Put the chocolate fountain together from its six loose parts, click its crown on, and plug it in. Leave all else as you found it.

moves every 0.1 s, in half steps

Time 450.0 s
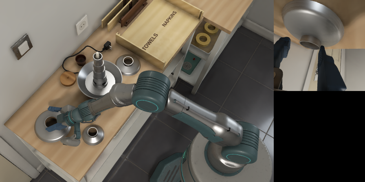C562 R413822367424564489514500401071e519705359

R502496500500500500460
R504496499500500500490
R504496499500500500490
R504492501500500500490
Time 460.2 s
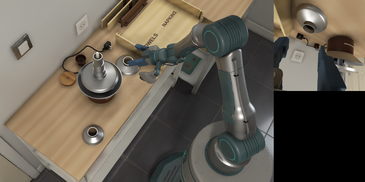C562 R502805450426564520474500403082e572680397

R519528526500512500500
R510512512
hold
R501498497
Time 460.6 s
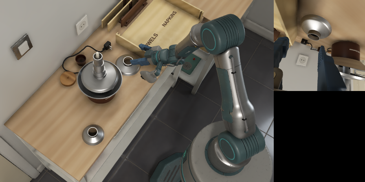C562 R505809454427564524469500405082e572683401

hold
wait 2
R494504500500500500487
R488514502
R480526504
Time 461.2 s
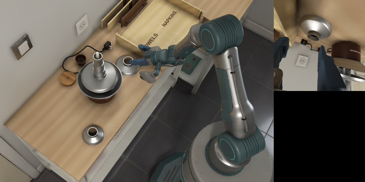C562 R504811455427564524469500405078e571684402

R475532508
R473534509
R476532510
R481526506502500499500
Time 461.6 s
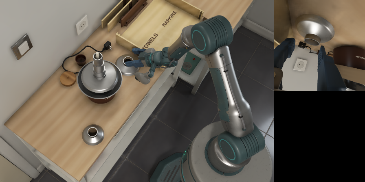C562 R498818457427564523469500405069e566691406

R486520502
R490512501
R494506502
hold
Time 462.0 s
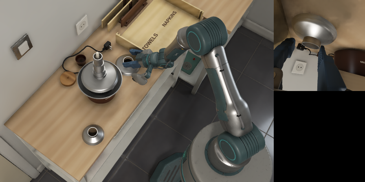C562 R495822458427564524469500405069e563695408

hold
hold
R501498497500500500460
R501498497500500500460
R501498497500500500460
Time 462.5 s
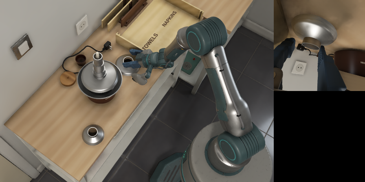C562 R496822458427564524469500405067e563695408

R499496498500500500460
R499496496500500500460
R501496496500500500490
R501492497500500500490
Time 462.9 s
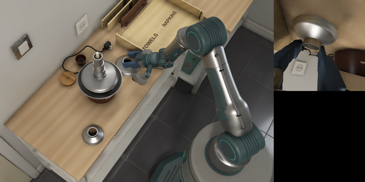C562 R495822458427564524469500405051e563695408

R501484497502500499490
R501468496
R499448492500500500500
R498426488
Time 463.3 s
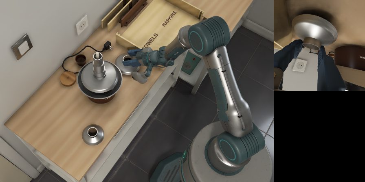C562 R495816458427564524469500405051e565690404

R498410486500496500500
R497400484500494500500
R497396482500494500500
R494396479501494502500
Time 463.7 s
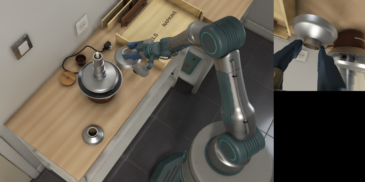C562 R495796455427565521472500404051e571677393

R488398474501492502500
R483400469500490500500
R478400464502490499500
R476400461500492502500
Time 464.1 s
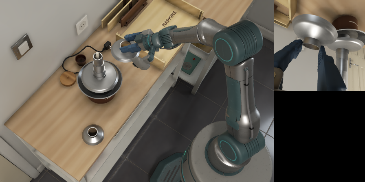C562 R491775449426565517478500402051e577667380

R474400459500492502500
R474400463500490502500
R472400463500490502500
R471402462500492502500
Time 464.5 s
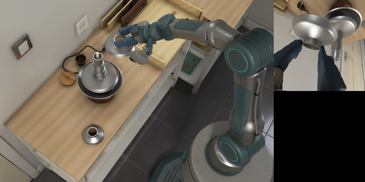C562 R486754441424564512484500401051e582661368

R467404461500492502500
R463414455500492502500
R457426447500492502500
R451446437500492500500
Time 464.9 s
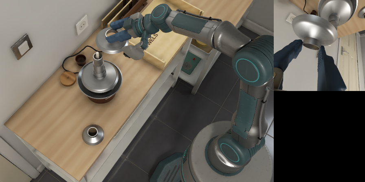C562 R478737431423564508489500401051e585658360

R445470431500490500500
R448494434500490500500
R458512449
R474522467500496500500
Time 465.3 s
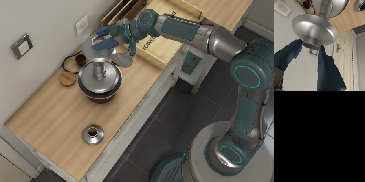C562 R467734419423564504495500400051e582658357

R489524482
R500516494
R504506498
hold
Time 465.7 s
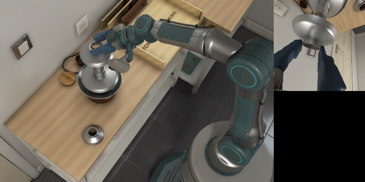C562 R465739417423564503496500400051e581658358

hold
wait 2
R502500498
R504504498
R504514500
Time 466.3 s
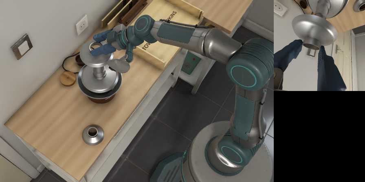C562 R465739417423564503496500400051e581659358

R504526500
R504540498
R504550498
R502554498
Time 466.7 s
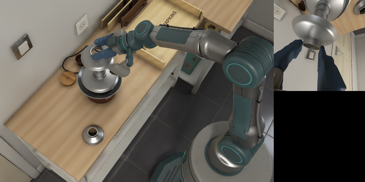C562 R465748417423564503496500400051e578660361

R502554498
R502544498
R504536498
R504522498
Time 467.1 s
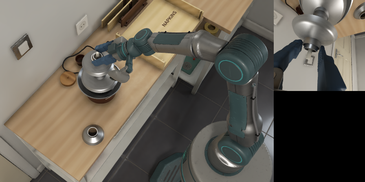C562 R465758417423564503496500400051e574662364

R502512498
R502504498
hold
hold
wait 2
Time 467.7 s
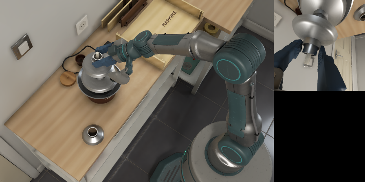C562 R465760417423564503496500400051e573662365

R502500498
R502502498
R504508498
R504512498
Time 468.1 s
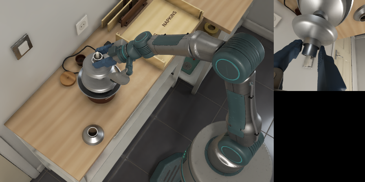C562 R466762417423564503496500400051e573663365

R502518498
R502524498
R502530498
R502534498
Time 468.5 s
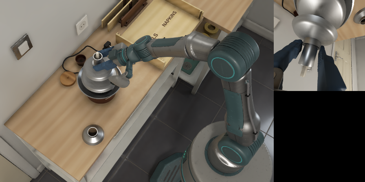C562 R466768417423564503496500400051e570664367

R502532498
R502526498
R504516498
R502508498
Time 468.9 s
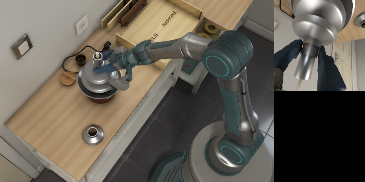C562 R466773417423564503496500400051e568666370

hold
hold
R502500498500500500519
hold
hold
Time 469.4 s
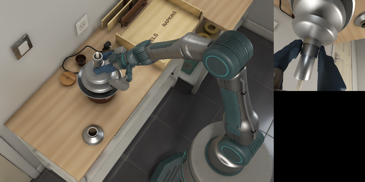C562 R466774417423564503496500400057e567666370

hold
hold
hold
R502496498
R506492496
